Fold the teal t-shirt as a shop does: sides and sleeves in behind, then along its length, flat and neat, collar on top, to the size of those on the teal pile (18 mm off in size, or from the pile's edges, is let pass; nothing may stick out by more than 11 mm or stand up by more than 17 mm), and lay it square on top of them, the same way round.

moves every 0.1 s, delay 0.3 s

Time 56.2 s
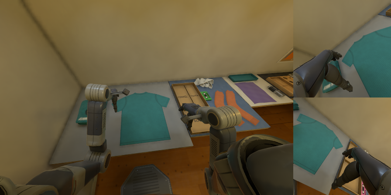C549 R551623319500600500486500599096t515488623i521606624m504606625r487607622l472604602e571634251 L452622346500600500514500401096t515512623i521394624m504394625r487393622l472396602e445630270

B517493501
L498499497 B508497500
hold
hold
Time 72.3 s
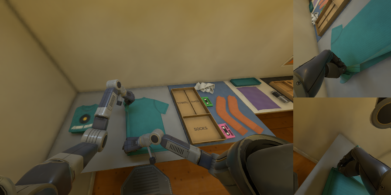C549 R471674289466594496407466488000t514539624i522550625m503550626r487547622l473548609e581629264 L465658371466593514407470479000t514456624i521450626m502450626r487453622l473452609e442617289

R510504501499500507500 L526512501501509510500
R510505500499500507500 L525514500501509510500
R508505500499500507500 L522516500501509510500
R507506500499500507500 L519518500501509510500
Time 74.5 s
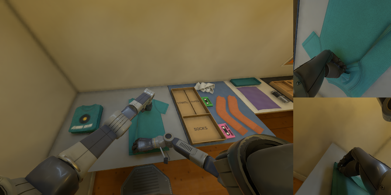C549 R480680290438578492423437490000t514539624i522550625m503550626r487547622l473548609e585628254 L489679374438570535428431512000t514456624i521450626m501450626r487453622l473452609e467601298

hold
R500499499 L500498499
R501498499t504525488i498487494m501493495r500503500l499503500 L500497498t504478489i498513494m503507495r500497500l499497500
R501498499t503508496i499502499m501506499r500510500l498508501 L500496498t502497497i500498500m502496499r499489501l498488501
R501498499t501490500i499514501m501514499r499522502l499519501 L500496498t501515501i501487500m502484499r499483501l499481501
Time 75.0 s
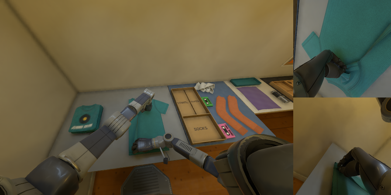C549 R479680290438578492423437490000t514539624i522550625m503550626r487547622l473548609e585628254 L489679374438570535429431512000t514456624i521450626m501450626r487453622l473452609e467601298

R502497499t501485501i499517501m501517500r500515500l501516500 L501496497t502521501i501484500r500483500l500481500
R503497500t501482501i498517499m500514499r501507499l501511499 L502496497t500521502i500485500m501487499r501489499l501489499
R503497500t500491501i499509499m500506500r501504498l501506499 L503497497t500509501i500491500r501494499l501495499
R504498500t500498500i500503499l500504500 L504496497t500502500i500497500m500497500
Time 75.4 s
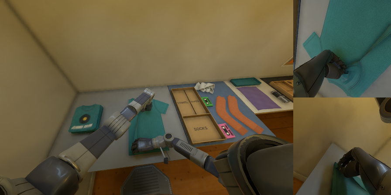C549 R480679290438578492423437490008t514536623i522558626m504560625r487563623l471562610e586628254 L489678373438570535428431512005t515462623i521443626m503440625r487440623l471437610e467602298

R506498499i500499500l500503500 L506495496t500499500
R508497499i500499500 L508494495
R509496500 L509494494
R510495500 L509493494
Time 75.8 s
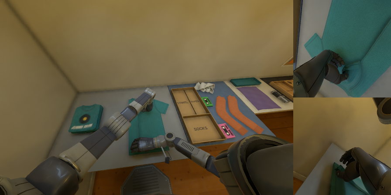C549 R482678291438578492423437490031t515524625i521570625m504569625r488569621l472570609e587627254 L491676373438570535428431512030t515476624i521431626m504431625r488431622l472429609e467602298

R510496500e508494501 L510493494
R510497500e510493504 L510493495
R509496501e509494505 L509494495
R507497501e508495505 L507495496
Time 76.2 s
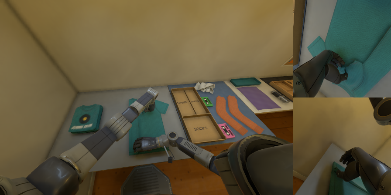C549 R487677291438578492423437490030t515525624i521569625m504569625r488569621l472571609e591624254 L496674371438570535429431512029t515476625i521431626m504431625r488431622l472429609e469602297

R503498500e504497503 L503496497
Re501499501 L500498498
hold
hold
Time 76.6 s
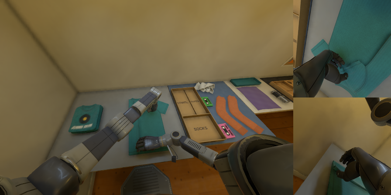C549 R490675292438578492423437490030t515525624i521569625m504569625r488569621l472571609e594622255 L499672370438570535429431512029t515476625i521431626m504431625r488431622l472429609e470602297

R496500498500500494500 L497495497500499498500
R492499497501500489500 L495492495500498497500
R491498498502500487500 L493491494500497496500
R491499498502500487500 L492489493499497496500
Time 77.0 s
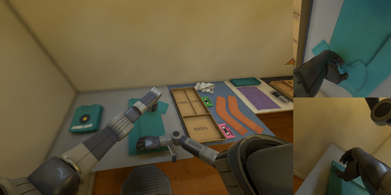C549 R490676292439579492422438490030t515525624i521569625m504569625r488569621l472571609e595622257 L500671369438571535428431512029t515476625i521431626m504431625r488431622l472429609e469603297

R492499498502500488500 L492488493499497496500
R492499498502500488500 L492488493499496496500
R493500498502500487500e498479551 L491489493499496496500
R493500498502500487500e492478552 L490488493500496495500
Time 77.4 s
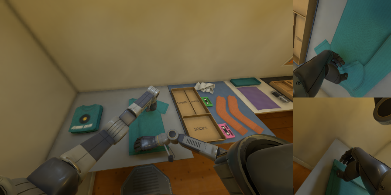C549 R487676291455589493412455488030t515525624i521569625m504569625r488569621l472571609e598617269 L497667367441575532424436510029t515476625i521431626m504431625r488431622l472429609e462609294

R491500498502500487500e486487539 L489488493500496495500
R491502497502501486500e483502519 L489488492499496495500
R492505497502501486500e481513505 L489488491499496495500
R494507499502501485500 L488488491499496494500
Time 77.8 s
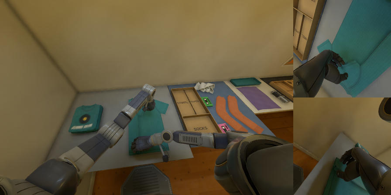C549 R485677291473596496405473486030t515525624i521569625m504569625r488569621l472571609e594609289 L493663364445579528419442505029t515476625i521431626m504431625r488431622l472429609e457613291

R495507499503501485500 L488489491499496494500
R496507499503500486500 L488489492499496495500
R499506499502500490500 L487490492499496494500
R502505500501500494500 L487491492499496494500
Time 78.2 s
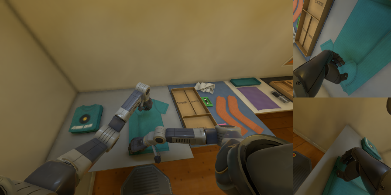C549 R483679291495600499401495487030t515525624i521569625m504569625r488569621l472571609e585616291 L489658361451584524414449501029t515476625i521431626m504431625r488431622l472429609e452617288

R504503500500500496500 L486491492499496494500
R506502499 L486491492499496494500
R507501499501500499500 L486491491498496494500
R508500500 L486492491498496494500
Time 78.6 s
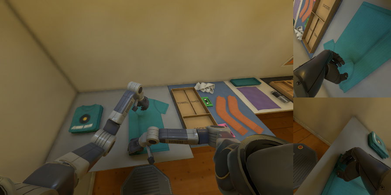C549 R484682291509600501401509487030t515525624i521569625m504569625r488569621l472571609e581617293 L484654357458588520410457496029t515476624i521431626m504431625r488431622l472429609e448621285

R509500500 L485492492499497494500
R510500500 L485493492499497494500
R511500500 L485493492498496494500
R511500501 L485493492498496494500
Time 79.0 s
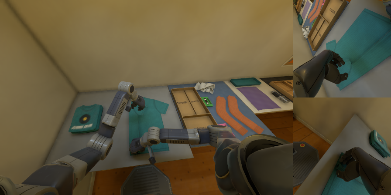C549 R487682291510599502401510487030t515525624i521569625m504569625r488569621l472571609e584616292 L478650354465592516406466492029t515476624i521431626m504431625r488431622l472429609e445624281

R512500501 L485494492499497494500
R512500501 L486495493499497494500
R512500500 L485495493499497495500
R512499500 L486495493499497495500
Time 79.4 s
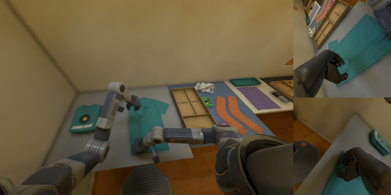C549 R492682292510599502401510487030t515525624i521569625m504569625r488569621l472571609e588613292 L472648351474596513404475487029t515476625i521431626m504431625r488431622l472429609e442626278

R512497501499500500500 L486496493499497495500
R512495501499500501500 L487496493499497495500
R512491501 L487496494499497495500
R513488501500500501500 L488497494499498496500
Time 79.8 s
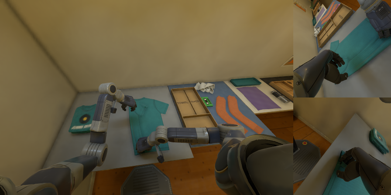C549 R497682292510599502401510487030t515525624i521569625m504569625r488569621l472571609e593609291 L466646348481598511403483483029t515476625i521431626m504431625r488431622l472429609e440627275

R513486500500500502500 L488498494499498497500
R512486500 L490498495499498497500
R508491500 L494499497
L498499498500500499500
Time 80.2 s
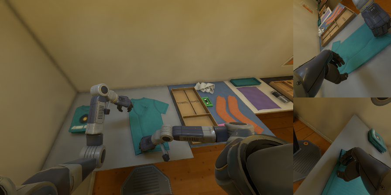C549 R503678293508600501401508487030t515525624i521569625m504569625r488569621l472571609e599604290 L460645345488599509403490480029t515476625i521431626m504431625r488431622l472429609e439628273

hold
hold
L500500499
hold
